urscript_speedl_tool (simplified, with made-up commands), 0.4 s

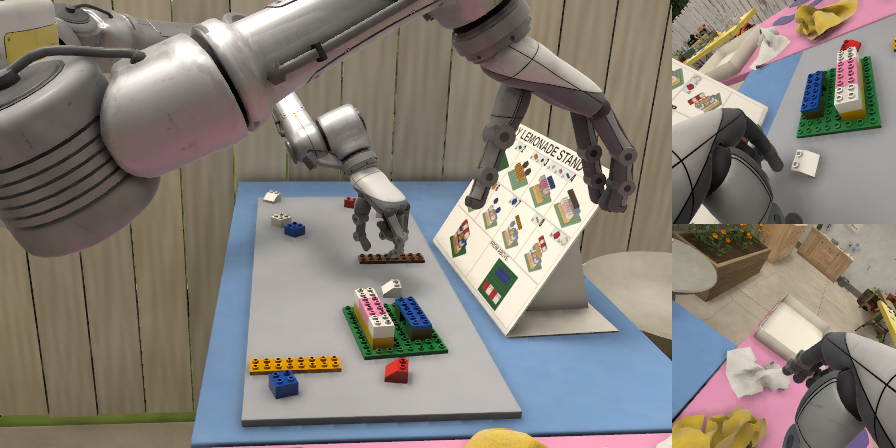R 192 186 617, 0 100 0, 100 0 8, 104, tips 9 -10 133, 25 112 135, 7 113 135, -11 113 131. L 87 466 1157, 2 100 -2, -71 2 70, 29, tips 14 -19 125, 17 -81 126, 7 -47 80, -11 -44 71. Base. Camera 538, 1 34 94, 100 -2 0

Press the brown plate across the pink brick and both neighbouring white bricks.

right: speedl(in_tool([0.000, 0.000, 0.000, 0.00, 0.00, 0.00]), a=5)
right: rq_move(0)
right: set_thumb([0.000, 0.000, 0.000])
right: set_index([0.000, 0.000, 0.000])
right: set_middle([0.000, 0.000, 0.000])
right: set_ring([0.000, 0.000, 0.000])
left: speedl(in_tool([-0.084, 0.052, 0.008, 0.02, 0.01, 0.59]), a=5)
left: rq_move(192)
left: set_thumb([0.000, -0.012, -0.006])
left: set_index([0.002, 0.015, -0.002])
left: set_middle([-0.003, 0.000, 0.000])
left: set_ring([0.000, 0.000, 0.000])
set_base([0.000, 0.000, 0.000])
